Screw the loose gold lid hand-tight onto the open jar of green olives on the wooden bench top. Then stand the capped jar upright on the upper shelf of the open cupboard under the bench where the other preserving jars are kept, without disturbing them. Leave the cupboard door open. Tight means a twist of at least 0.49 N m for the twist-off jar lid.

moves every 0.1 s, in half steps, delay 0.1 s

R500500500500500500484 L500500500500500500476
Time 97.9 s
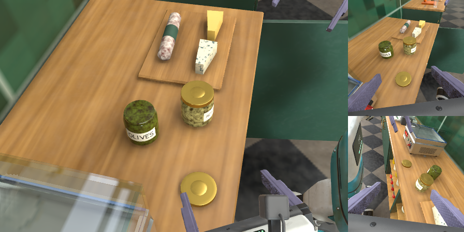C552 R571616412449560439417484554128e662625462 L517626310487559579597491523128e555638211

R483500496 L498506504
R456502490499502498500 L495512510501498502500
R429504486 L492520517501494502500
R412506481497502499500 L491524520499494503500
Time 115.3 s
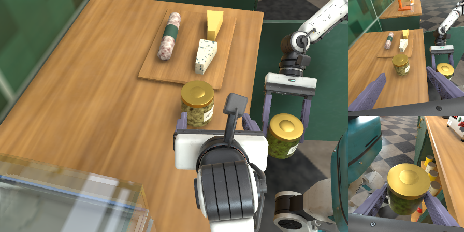C552 R568693375477556421404499528086e643629468 L516624345505557582600500494104e527644246

R485596543502536499500
R475596540500536500500
R471594536499534498500
R470584531502530499500
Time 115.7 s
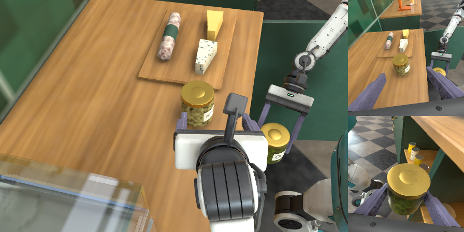C552 R564715384456556430416500554086e641635468 L516624345505557582600500494104e527644246

R470574527502526499500
R469568522500524500500
R468562521500524500500
R474548519500520500500
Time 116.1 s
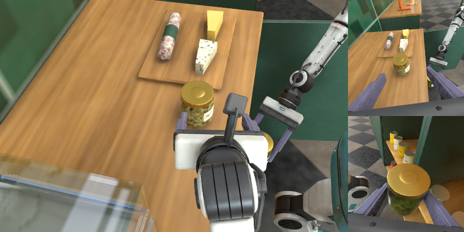C552 R557733390443557441428501570086e641648466 L516624345505557582600500494104e527644246

R485522510
hold
hold
hold
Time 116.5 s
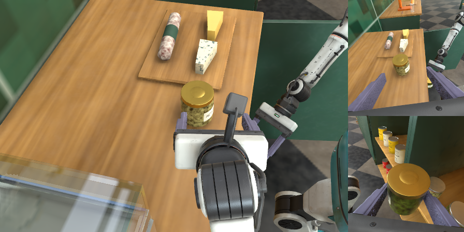C552 R554738392439557445433500574086e642652465 L516624345505557582600500494104e527644246

hold
hold
R499496498
R499494498
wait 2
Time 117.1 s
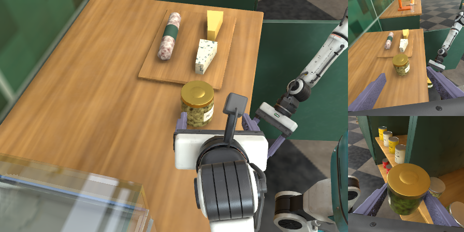C552 R554737392440557445433500574086e642652465 L516624345505557582600500494104e527644246

R499498498
R499506498e502510499 L500506500e498506501
R499520498e502524499 L500522500e498520501
R500530500e503534501 L500534500e498534501
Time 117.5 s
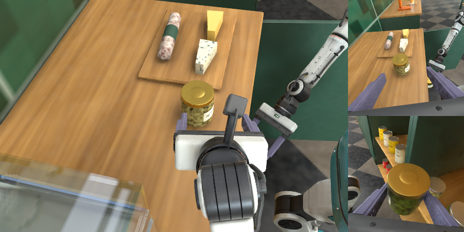C552 R554740392440557445433500574086e642654465 L516626345505557582600500494104e527646246

R500530500e503534501 L500534500e498534501
R500520500e502524499 L500522500e499522503
hold
hold
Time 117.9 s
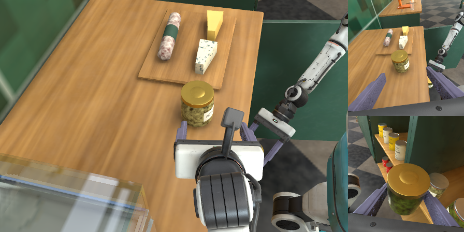C552 R554745392440557445433500574086e642659465 L516631345505557582600500494104e527652246

R470496512499512503500
R439496527498522504500
R418496539498530504500
R403496545499536503500
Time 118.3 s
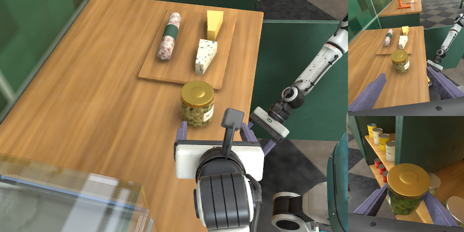C552 R545745396433556451442500581086e641662464 L516631345505557582600500494104e527652246

R398496544499536503500e459538488
R394494546498536504500
R396494545498538504500
R396494545499538503500
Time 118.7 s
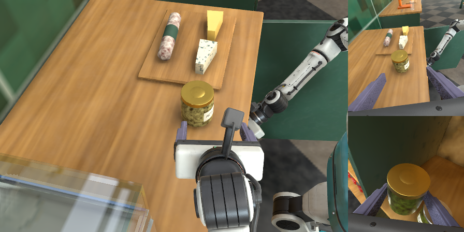C552 R522745406421554472467500594086e632670462 L516631345505557582600500494104e527652246

R395494544499536503500
R395494544499536503500
R397496543501536502500
R397502540501534502500
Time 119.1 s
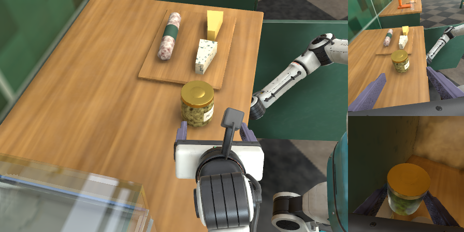C552 R496745416416554498498500600086e614682453 L516631345505557582600500494104e527652246

R403520538500532500500
R411538536500530500500
R428554529500524500500
R447564522501516497500
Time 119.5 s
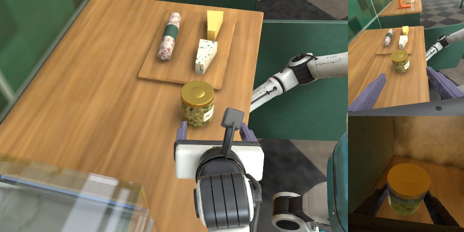C552 R476753424418555516520501598086e597690439 L516631345505557582600500494104e527652246

R466566514501510497500
R478562510499506498500
R487554506499504498500
R495546503
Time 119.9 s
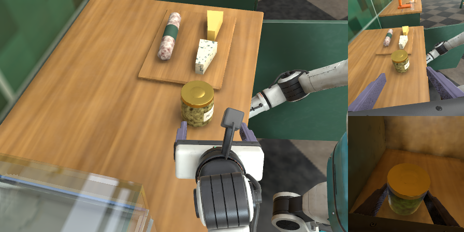C552 R470767426421557521526501597086e589693426 L516631345505557582600500494104e527652246

R498536501502502499500
R501526502501500497500
R502510499
R502502499
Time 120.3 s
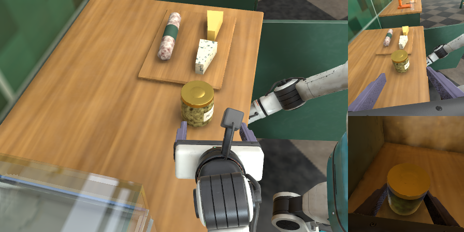C552 R470774427421558521526500597086e586694421 L516631345505557582600500494104e527652246

R502500499
hold
R500502500500500500522
hold
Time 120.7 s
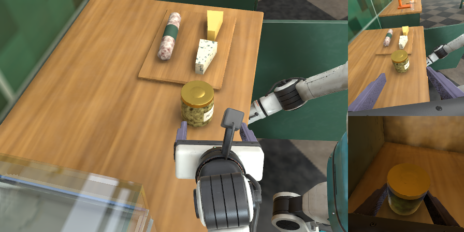C552 R470774426421558521526500597086e586694421 L516631345505557582600500494104e527652246

hold
hold
hold
hold
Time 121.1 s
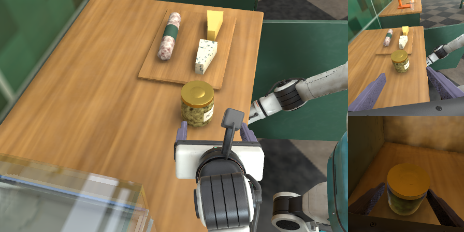C552 R470774426421558521526500597108e586694421 L516631345505557582600500494104e527652246

R504496500
R517478496501500502500
R535456492
R553440487500500504500
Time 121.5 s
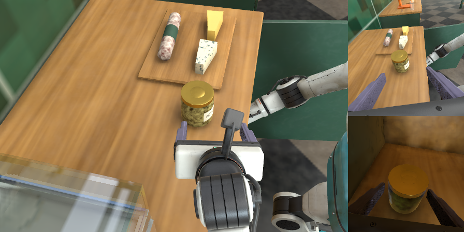C552 R474768425421557521526500597108e591695427 L516631345505557582600500494104e527652246

R567434483502500506500
R575436480502500506500e579500549
R581442479500500504500e576498541
R587450477500500504500
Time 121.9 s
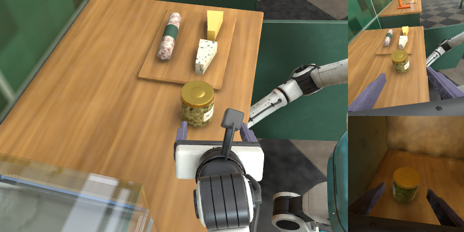C552 R488756421419555522526500597108e604694437 L516631345505557582600500494104e527652246

R590458478502500506500
R594468476
R595476474502500503500
R595484474502500503500
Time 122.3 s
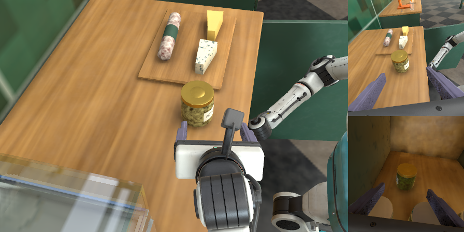C552 R509748416418552522526500597108e620693444 L516631345505557582600500494104e527652246

R594490476500500504500
R584496479500500504500
R566500484
R536500489
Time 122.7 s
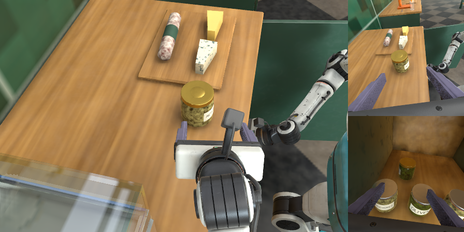C552 R529746410416550522525500597108e636689447 L516631345505557582600500494104e527652246

hold
R500502500
hold
R500500500
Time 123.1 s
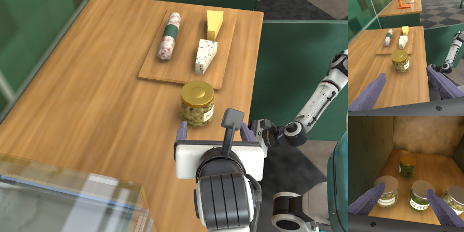C552 R531746410416550522525500597108e637689447 L516631345505557582600500494104e527652246

hold
hold
R501502502
hold
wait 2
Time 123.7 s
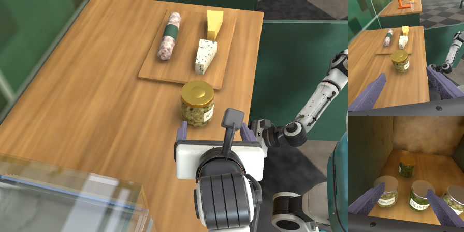C552 R531746410416550522525500597108e637689447 L516631345505557582600500494104e527652246

hold
hold
hold
hold
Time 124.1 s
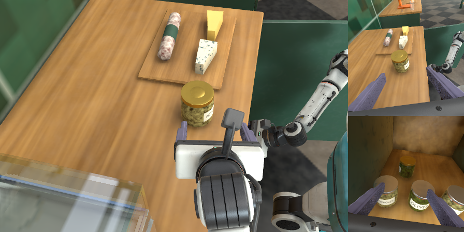C552 R531746410416550522525500597108e637689447 L516631345505557582600500494104e527652246

hold
hold
hold
hold
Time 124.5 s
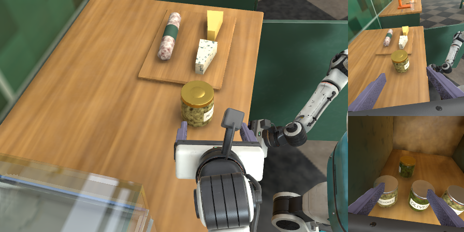C552 R531746410416550522525500597108e637689447 L516631345505557582600500494104e527652246

done
